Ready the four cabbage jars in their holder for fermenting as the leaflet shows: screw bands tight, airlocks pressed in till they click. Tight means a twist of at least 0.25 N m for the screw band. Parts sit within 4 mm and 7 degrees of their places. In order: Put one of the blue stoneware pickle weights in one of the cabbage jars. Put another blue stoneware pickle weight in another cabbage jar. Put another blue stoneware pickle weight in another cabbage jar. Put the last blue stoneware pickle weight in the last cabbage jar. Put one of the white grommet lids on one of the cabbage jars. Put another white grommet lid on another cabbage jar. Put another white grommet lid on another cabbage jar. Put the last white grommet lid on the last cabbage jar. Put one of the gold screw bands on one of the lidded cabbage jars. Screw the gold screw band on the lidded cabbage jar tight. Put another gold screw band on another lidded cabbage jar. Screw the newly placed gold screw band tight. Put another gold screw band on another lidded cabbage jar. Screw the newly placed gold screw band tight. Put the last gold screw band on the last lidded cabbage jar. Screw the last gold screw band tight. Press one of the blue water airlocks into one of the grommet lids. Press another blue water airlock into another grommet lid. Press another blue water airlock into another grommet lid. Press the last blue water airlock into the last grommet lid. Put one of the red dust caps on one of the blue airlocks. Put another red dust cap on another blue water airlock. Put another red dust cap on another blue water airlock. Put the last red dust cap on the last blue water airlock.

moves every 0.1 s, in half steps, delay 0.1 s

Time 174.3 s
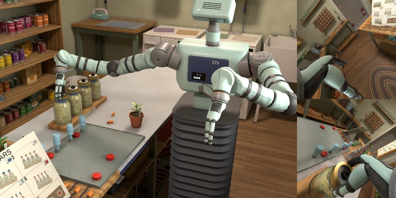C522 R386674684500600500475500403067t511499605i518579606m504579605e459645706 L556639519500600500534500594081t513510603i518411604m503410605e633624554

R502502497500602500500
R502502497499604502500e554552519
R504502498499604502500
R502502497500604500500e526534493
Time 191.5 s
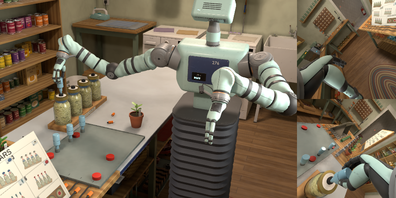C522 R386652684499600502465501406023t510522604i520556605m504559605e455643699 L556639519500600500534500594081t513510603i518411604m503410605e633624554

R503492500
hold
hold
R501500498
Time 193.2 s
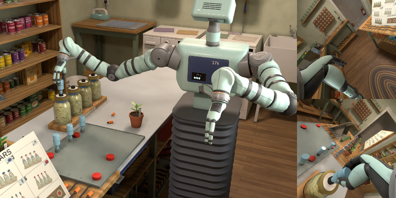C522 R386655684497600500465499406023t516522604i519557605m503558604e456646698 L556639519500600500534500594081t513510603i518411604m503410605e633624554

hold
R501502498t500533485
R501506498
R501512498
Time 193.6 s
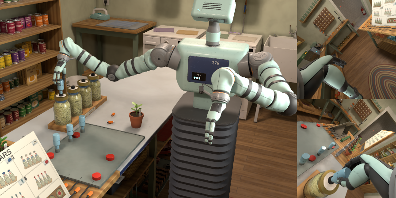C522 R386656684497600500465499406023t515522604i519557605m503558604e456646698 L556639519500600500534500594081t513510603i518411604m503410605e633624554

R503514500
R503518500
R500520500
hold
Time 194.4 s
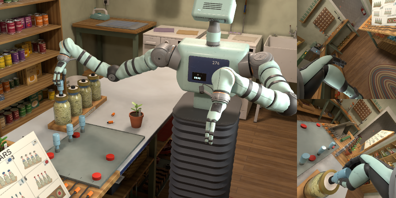C522 R386656684497600500465499407023t513522604i519557605m503558604e456646699 L556639519500600500534500594081t513510603i518411604m503410605e632624554

hold
hold
hold
Rt501518494i498488496m501494498
R501500498t500501500i500499500m500499500e496500492
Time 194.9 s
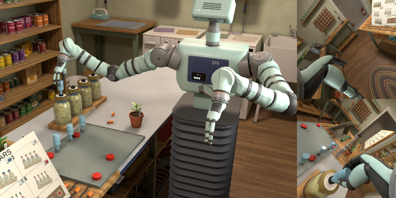C522 R386656684497600500465499406024t513522604i519557605m503559605e456646699 L556639519500600500534500594081t513510603i518411604m503410605e633624554

Rt500499500i500501500m500501500
R502496497t500499500i501501500m500502500
R504468495500502500500t500499500i500502500m500502500
R503440487500506500500t500501500i500501500m500501500
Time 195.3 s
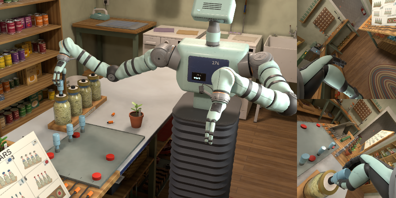C522 R386651683497600500463499407030t513518604i519559605m503561605e456645699 L556639519500600500534500594081t513510603i518411604m503410605e633624554

R507442452499524502500t500494499i500506500m500506500
R513460413499544502500t500491500i499509500m500509500e503524477
R514498392498554499500m500507500e509548459
R514532386497558498500e517558452
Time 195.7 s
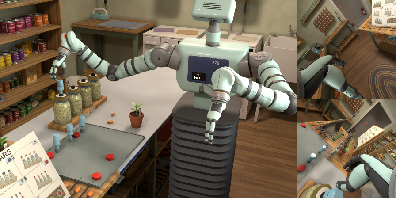C522 R388645668497600501439499421043t513511604i518567605m503568605e456648695 L557639519500600500534500594081t513510603i518411604m503410605e633624554

R512554387496558499500t500498500e522562446
R513564390497556500500e526558441
R514572392497554500500e526552439
R515574394497552500500e525544436
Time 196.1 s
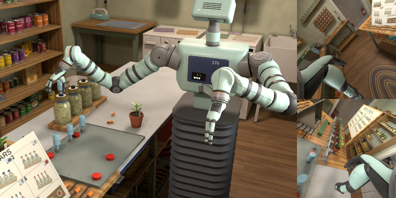C522 R391658644498600501411499454046t513510604i518568605m503569605e461660683 L556639519500600500534500594081t513510603i518411604m503410605e632624554

R512578400498550499500
R511582402498550499500
R512586407500548500500
R511586415500544500500
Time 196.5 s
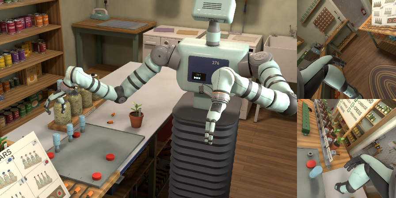C522 R393676622500600500400500491046t513510604i518568605m503569605e467667667 L556639519500600500534500594081t513510603i518411604m503410605e632624554

R510574436500532500500
R507560462500520500500
R504536485
R502512497
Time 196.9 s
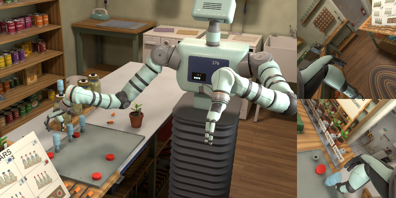C522 R395688613500600500400500508046t513510604i518568605m503569605e470669659 L556639519500600500534500594081t513510603i518411604m503410605e632624554

hold
R503502500500500500500
R503506500
R502522501
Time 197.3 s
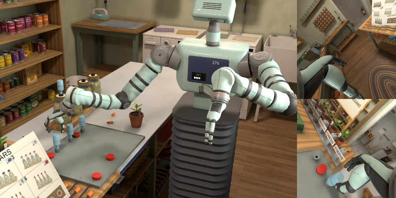C522 R395689612500600500400500508046t513510604i518568605m503569605e470669659 L556639519500600500534500594081t513510603i518411604m503410605e632624554

R500538503500502500500t500504500i500497500m500498500
R500542503t500509500i500491500m500492500
R502536501t500513500i500488500m500488500
R503522500t500511500i500488500m500488500
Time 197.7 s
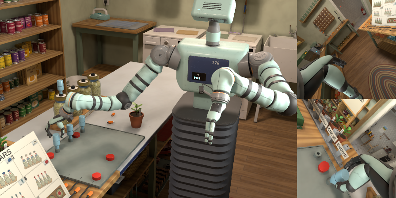C522 R394697613500600500400500509033t513516604i518561605m503562605e471670661 L556639519500600500534500594081t513510603i518411604m503410605e632624554

R503510500t500502500i500498500m500499500
Rt501513497i499492498m500499499
R502506501t502527490i499484494m501495497
Rt503534486i499478492m501490496
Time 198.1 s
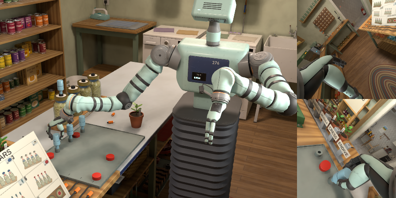C522 R395698613500600500400500509025t513521604i518558605m503559605e471670661 L556639519500600500534500594081t513510603i518411604m503410605e632624554

Rt503531486
R502498501t504533486i498476491m500487496
R503470510500502500500i498476491e495496503
R503436522500504500500e492494501
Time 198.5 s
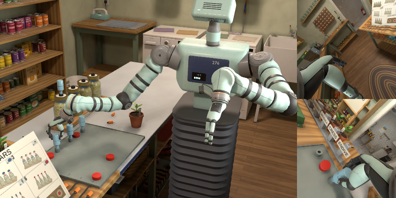C522 R395695614500600500400500509024t513522604i516558605m502558605e471670662 L556639519500600500534500594081t513510603i518411604m503410605e632624554

R503412548500510500500t504533485
R503400574500516500500
R503400587500520500500
R503402589501522498500
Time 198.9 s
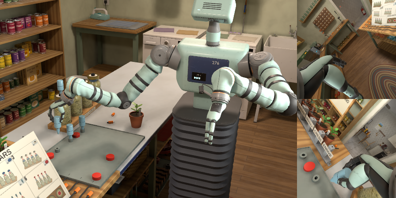C522 R395675628500600499402500520023t513522604i518557605m502558605e470669661 L556639519500600500534500594081t513510603i518411604m503410605e632624554

R504404592503522500500
R504406595503522500500t503532486m501489496e475472480
R504406598503522500500e466464481
R505410601501522498500e463456479
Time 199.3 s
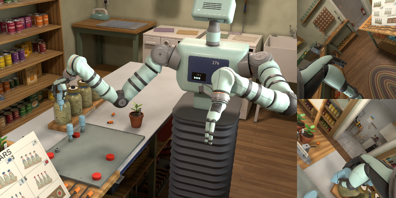C522 R395654649500600499406500535023t513522604i519557605m503558605e465664656 L556639519500600500534500594081t513510603i518411604m503410605e632624554

R505414603501524498500i498478492e460448473
R504416605503524500500e460438471
R504420608503526500500e459432478
R504428611503526500500e458430495
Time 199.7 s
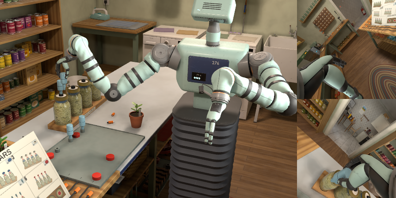C522 R395636672500600499414501551024t513522604i516558605m502558605e457651651 L556639519500600500534500594081t513510603i518411604m503410605e633624554

R505440619503526500500e460440522
R507454623503528500500e463454553
R506486625502528501500
R504524618502528501500t502531486
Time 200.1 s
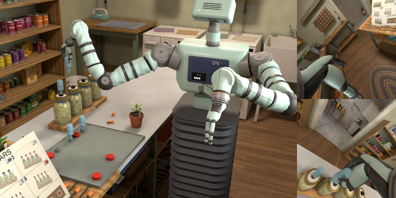C522 R395627698500600499426501567024t513522604i516558605m502558605e449641660 L556639519500600500534500594081t513510603i518411604m503410605e632624554

R503568589502520501500
R504600557502512501500e539576554
R503600528503508500500e544574538
R504578511e538556523
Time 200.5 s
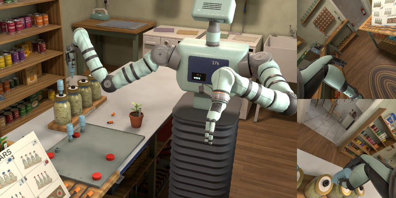C522 R395645712500600500434501575024t513522604i516558605m502558605e455654671 L556639519500600500534500594081t513510603i518411604m503410605e633624554

R504544501
R503514500
hold
hold
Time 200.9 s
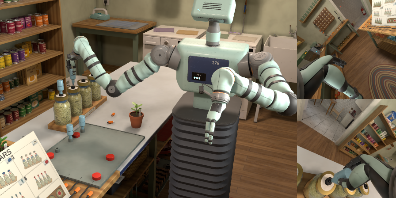C522 R396651713500600500434500575024t513522604i516558605m502558605e458658673 L556639519500600500534500594081t513510603i518411604m503410605e632624554

hold
R499502494
R498504493
R498508496
R501510498
R501510498
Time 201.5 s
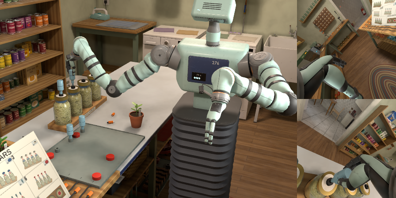C522 R395652712501600500434500575024t513522604i516558605m502558605e459659673 L556639519500600500534500594081t513510603i518411604m503410605e632624554

R501510498
R501512498
R503512500
R503510500
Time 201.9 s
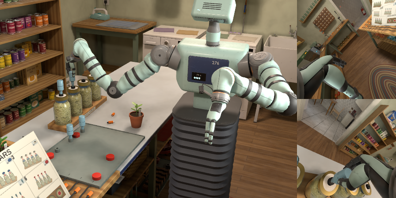C522 R395654712500600500434500575024t513522604i516558605m502558605e460660673 L556639519500600500534500594081t513510603i518411604m503410605e632624554

R501510498
hold
Rt501532486i501477491
R503500500
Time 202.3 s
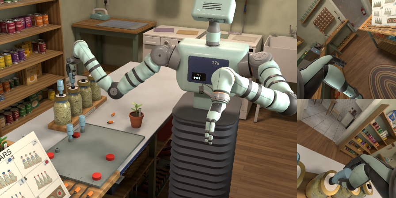C522 R395656712500600500434500575024t513522604i516558605m502558605e461661673 L556639519500600500534500594081t513510603i518411604m503410605e632624554

hold
R501502498
R501508498t507532486i496480492m501486495
R503514500
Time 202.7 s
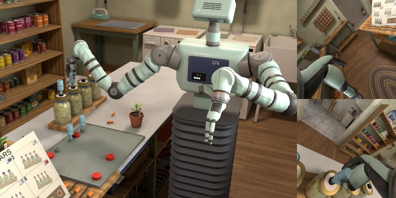C522 R395656712500600500434500575022t507522603i521555605m503560605e461661673 L556639519500600500534500594081t513510603i518411604m503410605e632624554

R503516500t510532486
R500520500
R500522500
Rt511533486i496480492
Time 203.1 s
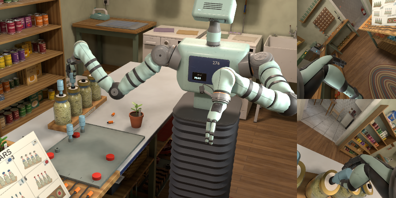C522 R395657712500600500434499575022t508522603i521555605m504559605e461662674 L557639519500600500534500594081t513510603i518411604m503410605e632624554

R500512500t509533486m500487496
R500504500
R500502500
R503498500
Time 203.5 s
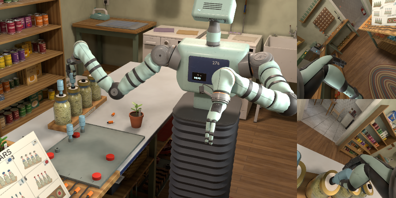C522 R395656712500600500434500575023t507522604i518556605m503559605e461661673 L556639519500600500534500594081t513510603i518411604m503410605e632624554

hold
hold
hold
R503500500t504518495i500489497m501494498
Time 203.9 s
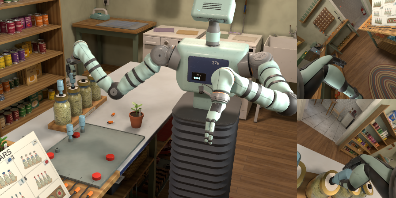C522 R395656712500600500434500575023t508522604i518556605m502559605e461661673 L556639519500600500534500594081t513510603i518411604m503410605e632624554

R503502500t499500500i500499500m500499500
Rt500499500i500501500m500501500
R503498500t500499500i499502500m500502500
R504472498t500499500i499502500m500502500
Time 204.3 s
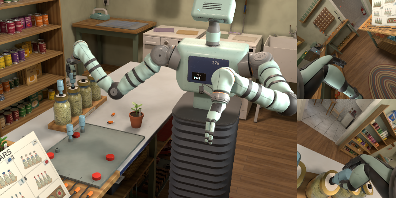C522 R395656712500600500434500575028t507519604i518558605m502561605e461661673 L556639519500600500534500594081t513510603i518411604m503410605e633624554

R503440490500498500500t500500499i499500500m500501500
R507422459500494500500t501493500i500506500m500506500e469456465
R511424425500490500500t503490500i500510500m501509500e475460445
R514456399500488500500t504491501i500509500m501507500
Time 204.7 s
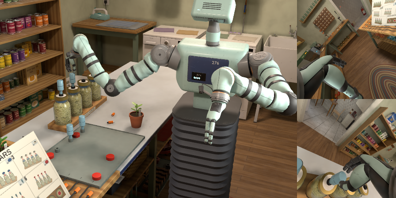C522 R396643706500600500432500573034t508516604i517561605m502564605e455653665 L556639519500600500534500594081t513510603i518411604m503410605e633624554

R516490383500484500500m501503500
R515518377500484500500t503499500
R516536380498484499500
R515550384498484499500e551538448
